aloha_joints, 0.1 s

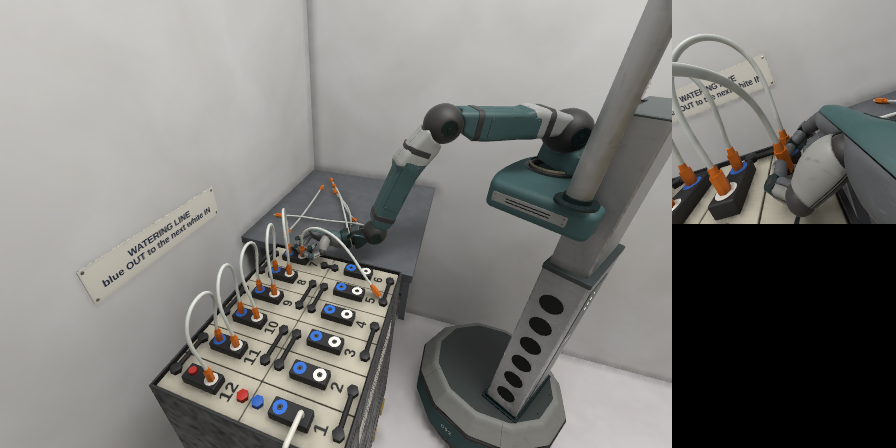R joints -56 79 81 -59 67, 431 623 891, -5 92 -39, 97 14 19, 0, tips 21 36 105, 19 58 107, 6 45 63. Torso joints 745. Base. Camera -225 996 1479, 66 -52 -54, -62 -79 -1
[-0.984, 1.379, 1.414, -1.029, 1.166, 0.00, 0.021, 0.036, 0.105, 0.019, 0.058, 0.107, 0.006, 0.045, 0.063, 0.745, 0.000, 0.000, 0.000]

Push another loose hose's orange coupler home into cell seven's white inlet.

[-0.985, 1.408, 1.394, -1.024, 1.170, 0.00, 0.021, 0.059, 0.090, 0.024, 0.035, 0.090, 0.006, 0.045, 0.063, 0.744, 0.000, 0.000, 0.000]
